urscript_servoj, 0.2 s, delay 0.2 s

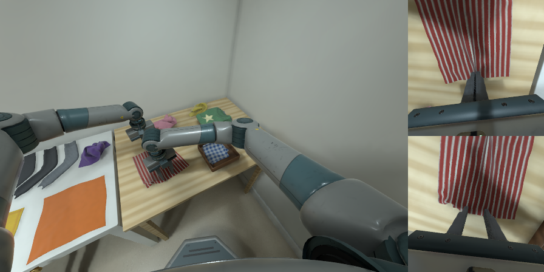R joints 69 -1 -91 92 69 -91 61, 484 140 26, -1 -1 -100, 54 -84 0, 45. L joints 85 37 -105 87 -93 71 -97, 659 252 36, 0 0 -100, -54 84 0, 2. Torso joints 735. Base. Camera 136 -7 660, 68 -8 -73, -11 -99 0
servoj([1.2070, -0.0208, -1.5865, 1.6070, 1.2079, -1.5802, 1.0604]) # right
rq_move(166) # right
servoj([1.4790, 0.6539, -1.8409, 1.5135, -1.6288, 1.2387, -1.6890]) # left
rq_move(251) # left
set_torso([0.735])
set_base([0.000, 0.000, 0.0000])

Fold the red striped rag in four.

servoj([1.2060, -0.0210, -1.5876, 1.6093, 1.2022, -1.5771, 1.0631]) # right
servoj([1.4823, 0.6552, -1.8391, 1.5154, -1.6255, 1.2427, -1.6902]) # left
rq_move(249) # left
set_base([0.000, 0.000, -0.0004])
